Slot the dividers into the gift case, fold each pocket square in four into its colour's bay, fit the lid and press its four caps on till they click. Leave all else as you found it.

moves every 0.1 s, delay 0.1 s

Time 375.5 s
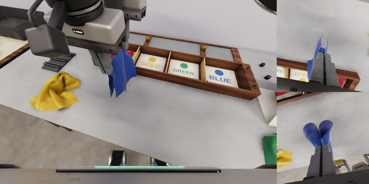C555 R489551324497599490595500469002e559509303 L481551299504599510405500531002e408491286 E500555

B479501440
L501500500 B479501437
B480501441
L500500501 B483501451
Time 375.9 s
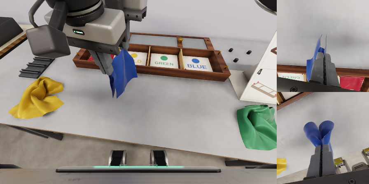C555 R489551324497599491595500469002e560509303 L481551299503599510405500531002e409491287 E500555

B488501466
B495501483
R499500501
L499500500
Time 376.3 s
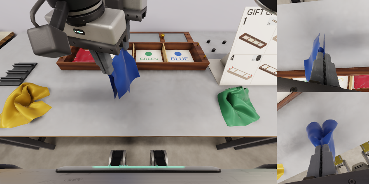C555 R489551324497600491595500470002e558509306 L481551299503599510405500531002e407491286 E500555

R499500500 L499500499
hold
hold
hold
